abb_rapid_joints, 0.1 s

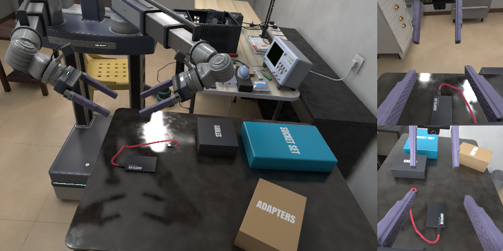R joints -19 99 103 58 -73 100, 621 233 240, 1 86 -50, 100 -1 0, 80. L joints 34 126 118 57 -114 75, 606 330 240, 10 -86 -50, -99 -12 0, 80. Torso joints 611. Camera 1250 420 674, -79 5 -61, -1 100 10
T_ROB_R: MoveAbsJ [-19.0,99.3,102.9,58.4,-73.3,100.2], vmax, fine, tool0;
T_ROB_R: g_MoveTo 80.0;
T_ROB_L: MoveAbsJ [34.3,125.6,118.3,56.8,-113.6,75.3], vmax, fine, tool0;
T_ROB_L: g_MoveTo 80.0;
Set_torso [610.5];

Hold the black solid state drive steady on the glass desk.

T_ROB_R: MoveAbsJ [-19.1,99.2,102.8,58.2,-73.3,100.2], vmax, fine, tool0;
T_ROB_L: MoveAbsJ [34.3,125.5,118.2,56.7,-113.5,75.3], vmax, fine, tool0;
Set_torso [582.8];
